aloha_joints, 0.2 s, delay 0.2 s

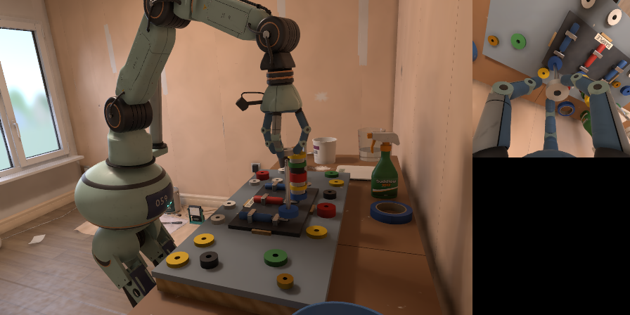R joints 14 27 81 3 64 -105, 529 -128 1023, 0 1 -100, 0 100 1, 39, tips 0 -25 145, 25 12 145, -27 13 146. Torso joints 263. Base. Camera 713 -818 1196, -39 88 -25, 92 38 -8
[0.242, 0.467, 1.415, 0.048, 1.118, -1.831, 0.27, 0.000, -0.025, 0.145, 0.025, 0.012, 0.145, -0.027, 0.013, 0.146, 0.263, 0.000, 0.000, 0.000]

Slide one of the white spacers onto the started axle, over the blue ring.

[0.256, 0.472, 1.459, 0.102, 1.056, -1.874, 0.17, 0.000, -0.025, 0.145, 0.019, 0.011, 0.144, -0.021, 0.012, 0.145, 0.263, 0.000, 0.000, 0.000]
